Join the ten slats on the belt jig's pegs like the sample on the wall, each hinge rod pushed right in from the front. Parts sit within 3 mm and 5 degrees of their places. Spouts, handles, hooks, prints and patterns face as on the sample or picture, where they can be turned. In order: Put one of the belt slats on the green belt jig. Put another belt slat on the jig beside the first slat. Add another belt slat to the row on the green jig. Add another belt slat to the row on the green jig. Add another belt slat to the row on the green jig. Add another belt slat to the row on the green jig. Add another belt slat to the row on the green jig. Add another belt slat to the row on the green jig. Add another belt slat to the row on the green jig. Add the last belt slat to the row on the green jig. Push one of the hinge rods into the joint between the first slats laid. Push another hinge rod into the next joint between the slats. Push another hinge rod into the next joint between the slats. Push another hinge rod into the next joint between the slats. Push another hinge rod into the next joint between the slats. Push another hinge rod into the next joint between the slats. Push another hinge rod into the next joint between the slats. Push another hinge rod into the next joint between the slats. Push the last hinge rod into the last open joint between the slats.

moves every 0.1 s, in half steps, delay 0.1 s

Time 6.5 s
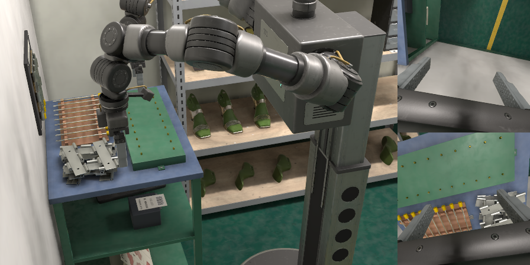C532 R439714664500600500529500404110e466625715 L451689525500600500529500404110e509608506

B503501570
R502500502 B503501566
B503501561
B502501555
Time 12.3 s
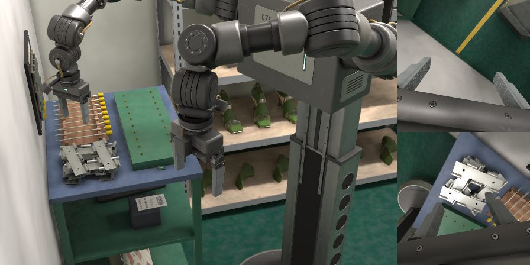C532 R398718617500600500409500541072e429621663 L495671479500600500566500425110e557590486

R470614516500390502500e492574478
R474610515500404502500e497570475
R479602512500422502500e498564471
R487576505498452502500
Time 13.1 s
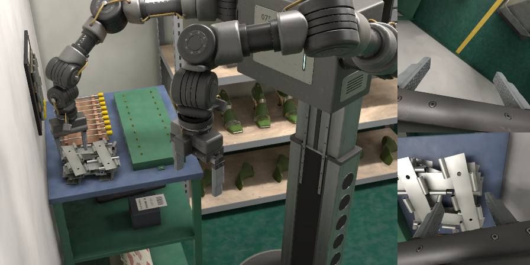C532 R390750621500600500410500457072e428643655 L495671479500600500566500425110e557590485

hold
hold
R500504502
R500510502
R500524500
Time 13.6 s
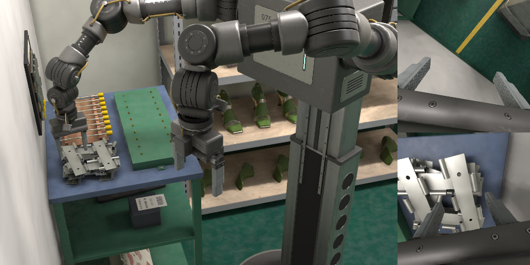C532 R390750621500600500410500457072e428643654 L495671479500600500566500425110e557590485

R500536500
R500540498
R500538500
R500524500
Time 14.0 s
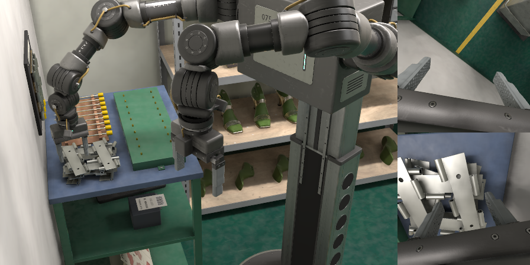C532 R390757621500600500410500457072e428649651 L495671479500600500566500425110e557590485

R502512500
hold
R500500500
R500500500500500500476
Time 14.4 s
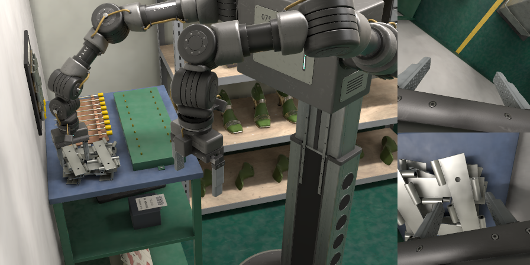C532 R390759621500600500410500457072e428650651 L495671479500600500566500425110e557590485

hold
hold
hold
hold
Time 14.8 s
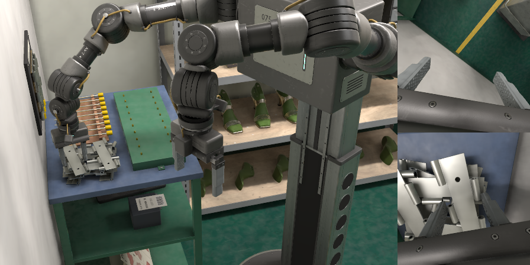C532 R390759621500600500410500457060e428650651 L495671479500600500566500425110e557590485

hold
R500494500
R502484500
R504472501500502502500
R511464504500508502500
R536468511500530500500
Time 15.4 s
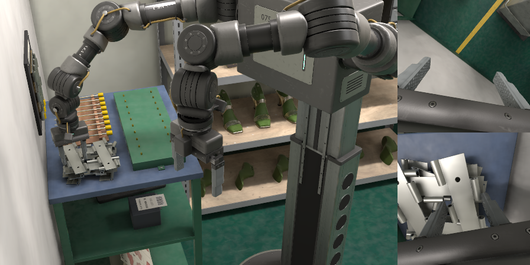C532 R391756621500600500409500458060e428647654 L495671479500600500566500425110e557590486

R567482520500552498500
R600494528500578500500
R624498535500596500500
R635498539498608500500
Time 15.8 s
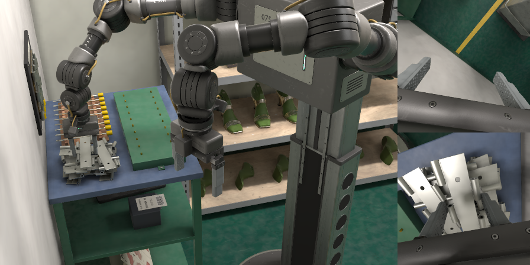C532 R402753624500600500401500489060e429645665 L495671479500600500566500425110e557590486

R639498540498610498500e522508574
R641498539500612498500e522506566
R640498536500608498500e520510551
R627502536500600498500e517512536
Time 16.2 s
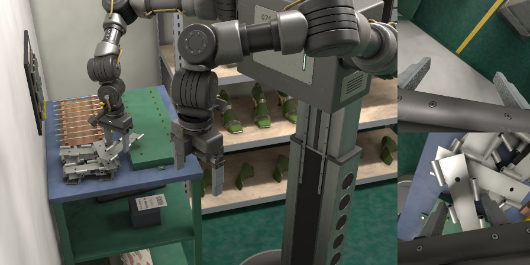C532 R429753632499600499420500560060e433647681 L495671479500600500566500425110e557590486

R610506530500588498500e513516527
R579516522500564498500e508520510
R546526513500536498500
R521526506500516498500
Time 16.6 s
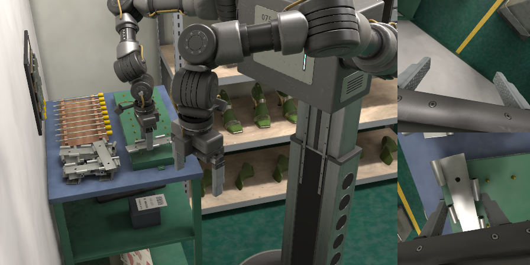C532 R452755639499600500470500595060e436651687 L495671479500600500566500425110e557590486

R506516501
hold
R500500500
hold
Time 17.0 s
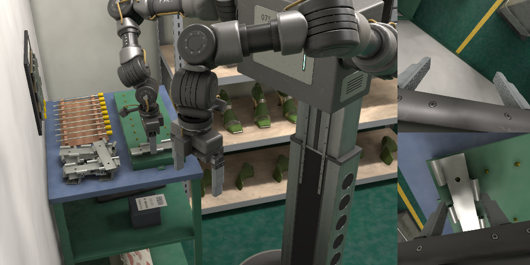C532 R453759639500600500474500597060e436652687 L495671479500600500566500425110e557590486

hold
hold
R502498498
R504498499
R504502499
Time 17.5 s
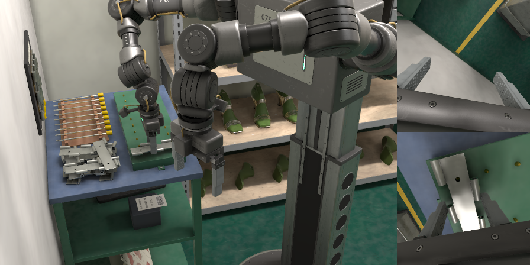C532 R454759639500600500474500597060e436652687 L495671479500600500566500425110e557590486

R502506500
R500514500500502500500
R500518500
R500516498
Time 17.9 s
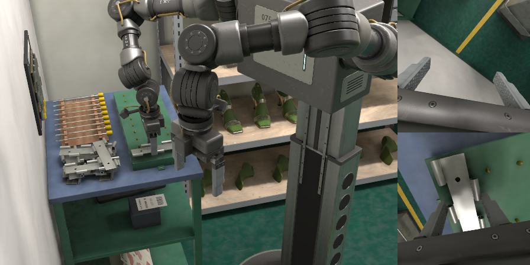C532 R454761639500600500475500597060e436654686 L495671479500600500566500425110e557590486

R502510500
hold
hold
hold
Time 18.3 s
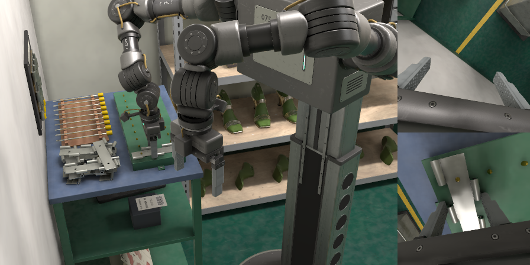C532 R454763639500600500475500597060e436655686 L495671479500600500566500425110e557590486

hold
R500502500500500500512
hold
R500500500
hold
R500498500
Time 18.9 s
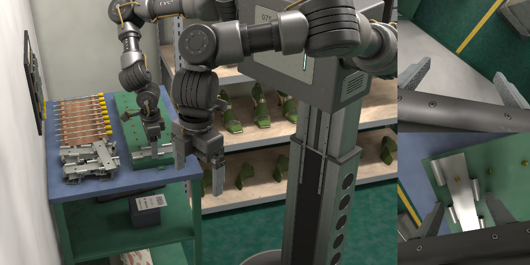C532 R454763639500600500475500597072e437655686 L495671479500600500566500425110e557590486

R500492500
R500480500500498500500
R493456496500488500500
R479440494500472500500
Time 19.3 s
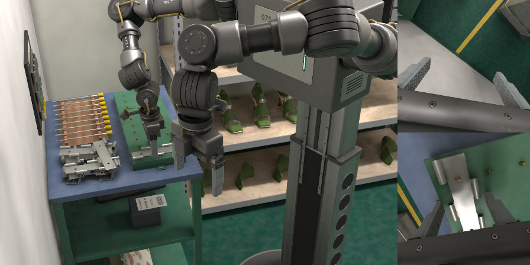C532 R454760639500600500474500597072e437654686 L495671479500600500566500425110e557590486

R456440487500446500500
R438458483502422500500
R423476478500402500500e489474482
R415492475500394500500
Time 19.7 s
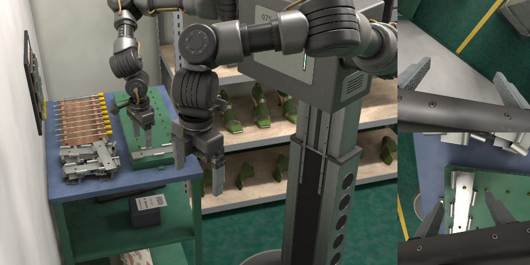C532 R445750637500600500438500578072e436648688 L496671479500600500566500425110e557590486

R409498476500388500500
R413500476500390500500
R415498477500392502500
R421500476500398502500e484486458
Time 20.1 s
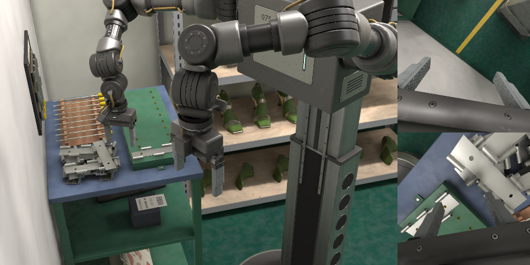C532 R427749632501600500401501514072e433645682 L495671479500600500566500425110e557590485

R436500481500418502500e487488463
R452498486500440502500
R477500493500468500500
R492500498500486500500
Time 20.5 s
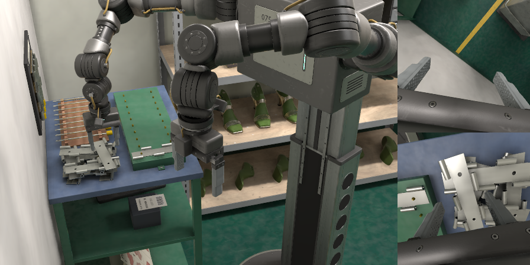C532 R415749628500600500407500463072e431643675 L495671479500600500566500425110e557589486

hold
hold
hold
hold
R500504500
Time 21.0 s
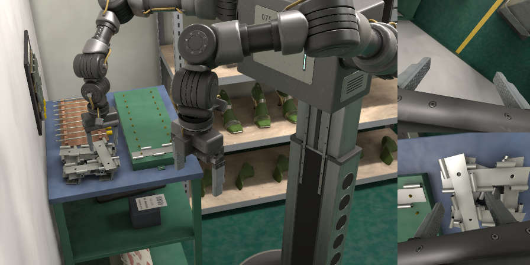C532 R415749628500600500408500460072e431643674 L495671479500600500566500425110e557590486

R500512500
R502526500
R502536500
R500542498
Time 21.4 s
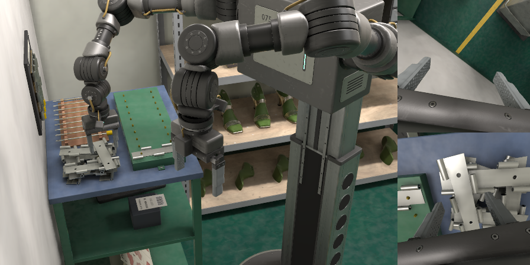C532 R415753628500600500408500461072e431644674 L495671479500600500566500425110e557590486

R500538500
R500524500
R500512500
hold
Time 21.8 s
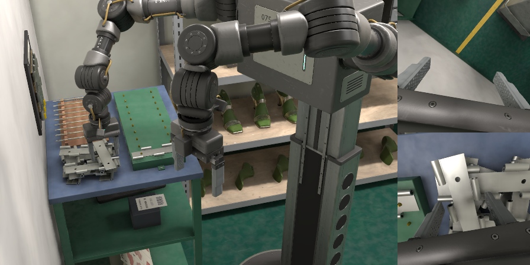C532 R415759628500600500408500461072e431648671 L495671479500600500566500425110e557590486

hold
hold
R502500500500500500477
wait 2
R500500500
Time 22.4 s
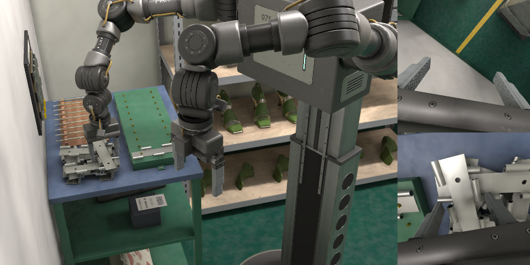C532 R415760628500600500408500461067e431649671 L495671479500600500566500425110e557590486

hold
hold
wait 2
R500492500
R500484500
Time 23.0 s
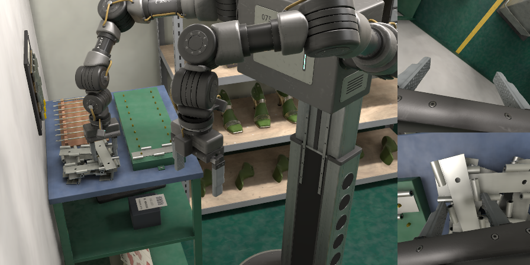C532 R415760628500600500408500461060e431649671 L495671479500600500566500425110e557590486

R502472500500502500500
R507464504500508500500
R522470513500528500500
R540482524500552500500
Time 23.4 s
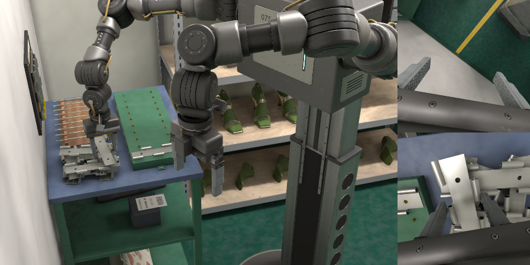C532 R415754628500600499407500464060e431646673 L495671479500600500566500425110e557590486

R560494538502580500500
R572498547500598500500
R580498551500608500500e523502558
R584498551500610500500e524500554
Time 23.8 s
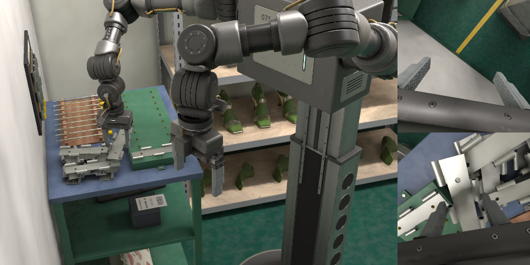C532 R427753636500600500402500520060e434647683 L495671479500600500566500425110e557590486

R584498549500612498500e524498552
R580500549500608498500
R573502545500600498500
R560506538500582500500
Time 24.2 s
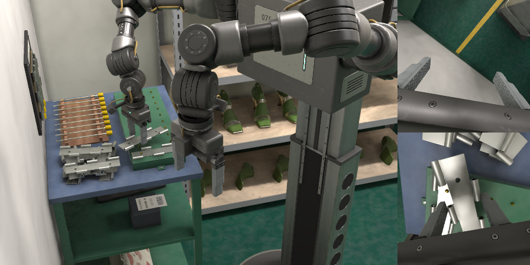C532 R443753646500600500442500582060e439646694 L495671479500600500566500425110e557590486

R542518527500556500500
R524526515500530498500
R509524504500512498500
R502512500
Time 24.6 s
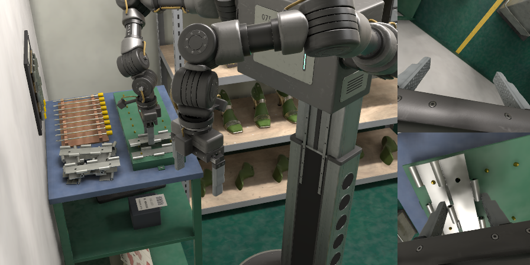C532 R451757651500600500473500596060e442648699 L495671479500600500566500425110e557590486

R500504498
hold
hold
hold
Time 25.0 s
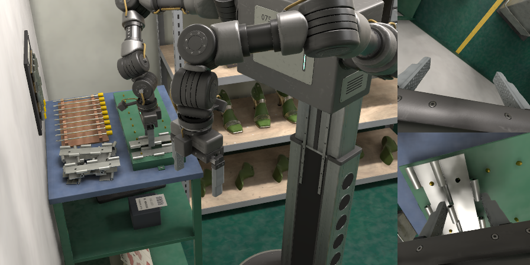C532 R451759651500600500474500597060e442649698 L495671479500600500566500425110e557590486

hold
R500500500500502500500
R500504500
R500514502
R500520500
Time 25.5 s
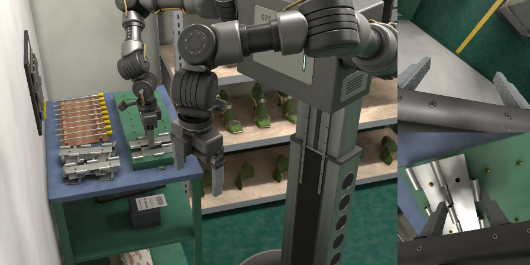C532 R451760651500600500475500597060e442650698 L495671479500600500566500425110e557590486

R500518500
R500510500
R500506500
hold
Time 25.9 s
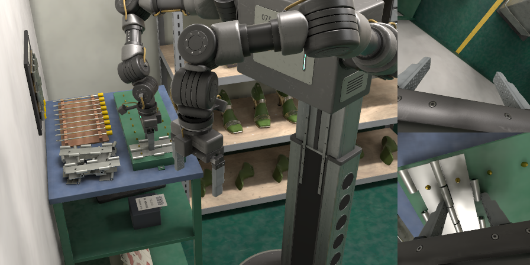C532 R451763651500600500475500597060e441651697 L495671479500600500566500425110e557590486

R502500500
hold
hold
R500502500500500500512
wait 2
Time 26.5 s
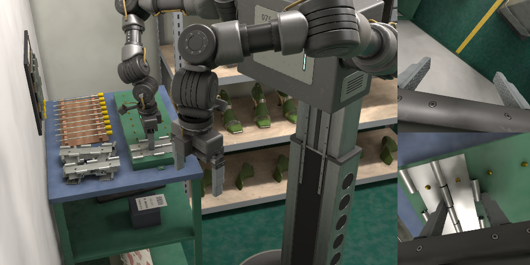C532 R451763651500600500475500597060e441652697 L495671479500600500566500425110e557590486

hold
R500496498
R500488498
R496472497500506500500
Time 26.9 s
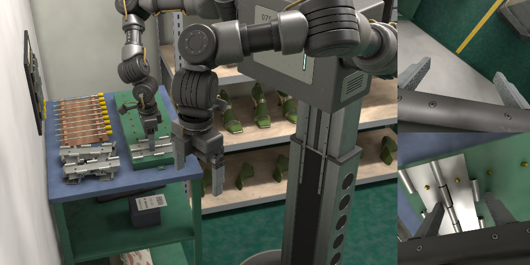C532 R451763651500600500475500597072e441651697 L495671479500600500566500425110e557590486

R493452495500518500500
R484448489500540500500
R470460478500568500500
R459478469500590500500e485492474
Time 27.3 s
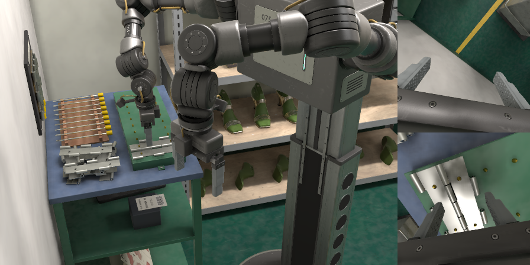C532 R449755650500600500487500599072e442648699 L495671479500600500566500425110e557590486

R452492464500602500500e480496467
R450498463500608500500e479498461
R452500464500610498500e481504462
R451500462500612500500
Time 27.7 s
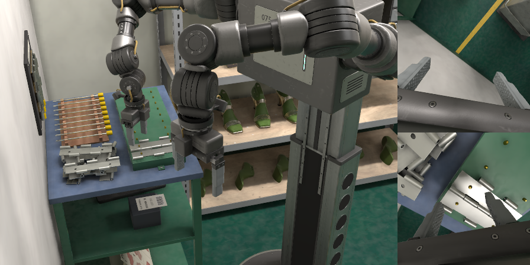C532 R439752642500600500560500580072e438647691 L495671479500600500566500425110e557590486

R450500463500612500500
R450500463500610500500
R451500462500612500500
R451500462500612500500
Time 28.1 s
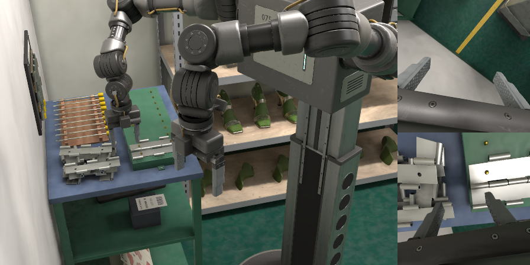C532 R430752636500600500597500526072e436649686 L495671479500600500566500425110e557590486

R453500462500610500500e486508458
R452498464500610500500e486508456
R450498463500612500500e487508454
R452500464500608500500
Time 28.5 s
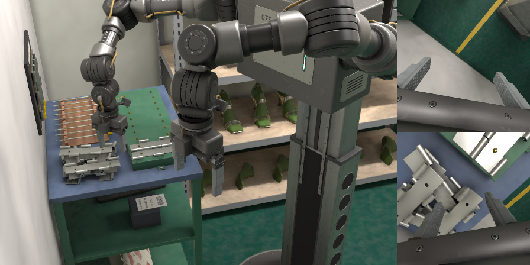C532 R421752628500600500587500451072e433651678 L495671479500600500566500425110e557590486

R454500464500602502500
R463500472500584500500
R473498482500560500500
R487500491500534500500
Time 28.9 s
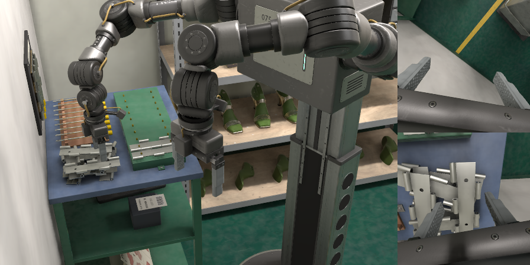C532 R411752621500600500532500405072e431654670 L495671479500600500566500425110e557590486

R495498497
hold
hold
hold
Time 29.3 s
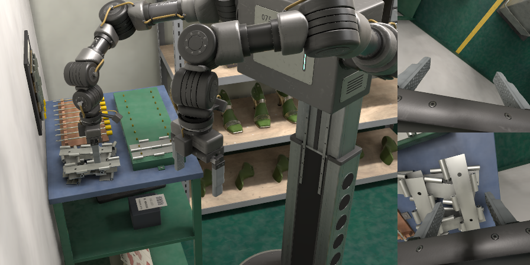C532 R410752620500600500522500402072e431654669 L495671479500600500566500425110e557590486

R500504498
R500512498
R500526500
R500536500
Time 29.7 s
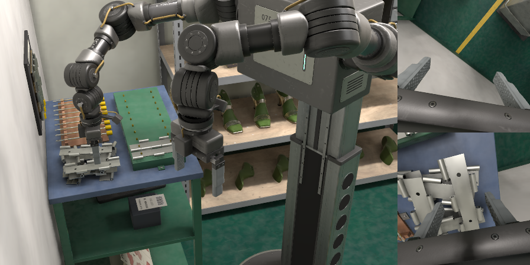C532 R410754620500600500522500402072e431655669 L495671479500600500566500425110e557590486

R502542500
R500538500
R500526500
R500514500
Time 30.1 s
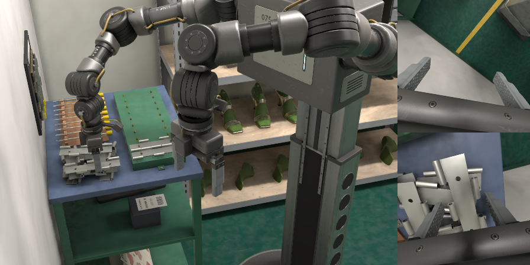C532 R410761620500600500522500402072e432659666 L495671479500600500566500425110e557590486

hold
hold
R500498500500500500476
hold
R500500500
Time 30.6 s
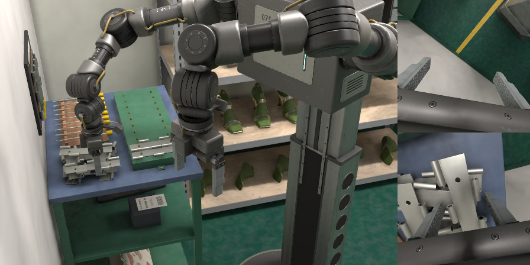C532 R410762620500600500522500403072e432660666 L495671479500600500566500425110e557590486

hold
hold
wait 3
R502494500
R502486500
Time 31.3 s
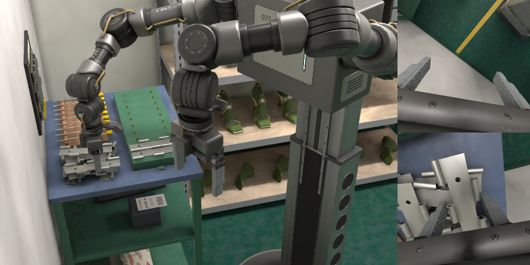C532 R410762620500600500522500403060e432660666 L495671479500600500566500425110e557590486

R500472500500498500500
R504464503500492502500e495470513
R512468513500470502500e498472522
R524482525500448500500e502478531
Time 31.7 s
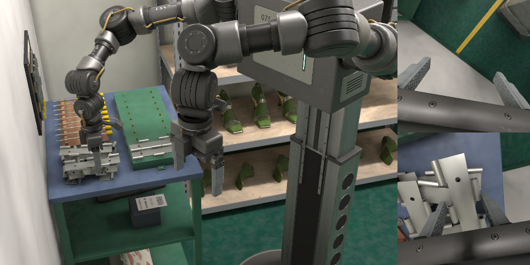C532 R410758620500600500524500403060e432657668 L495671479500600500566500425110e557590486

R535494538500422500500
R542496545500402500500
R547498552500392500500
R547498552500390500500
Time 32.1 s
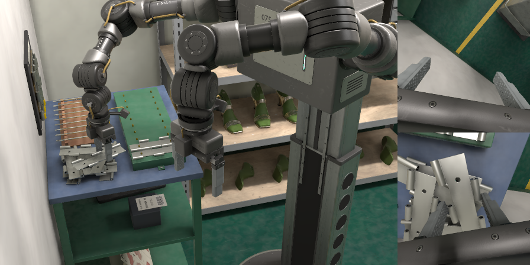C532 R416756627500600500567500426060e433653675 L495671479500600500566500425110e557590486

R547498552502390500500e513484546
R547498550500388500500e515480548
R547498550500390500500e516482544
R549498553500390500500
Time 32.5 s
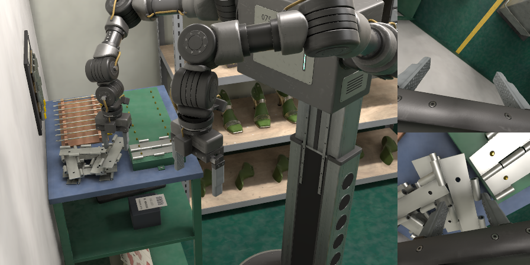C532 R426756638500600500600500503060e436649688 L495671479500600500566500425110e557590486

R547496550500392500500
R547498552500390500500
R547498552500390500500
R547498550500390500500
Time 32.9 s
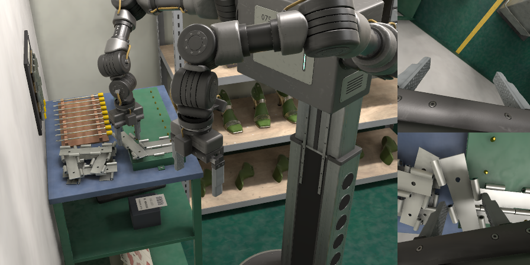C532 R435756649500600500570500571060e441647697 L495671479500600500566500425110e557590486

R547498550500390500500
R545500550500394500500
R538500542500408500500
R532502533500428498500
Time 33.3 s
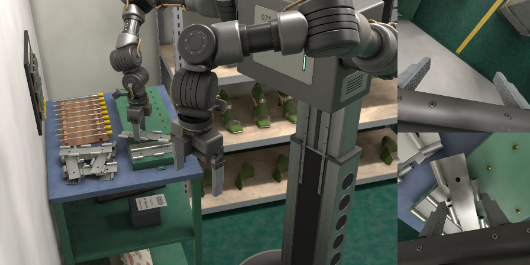C532 R444756659499600500504500600060e446646706 L495671479500600500566500425110e557590486

R520506520500454498500
R508512510500478500500
R502510502500492500500
hold
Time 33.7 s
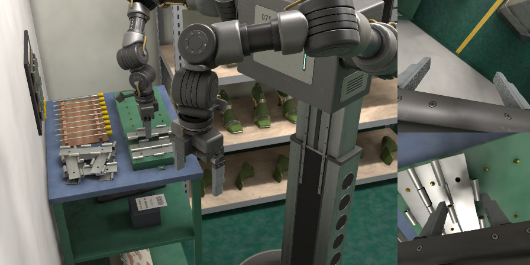C532 R448758663500600500475500597060e448646708 L495671479500600500566500425110e557590486

hold
hold
hold
R502502500500498500500
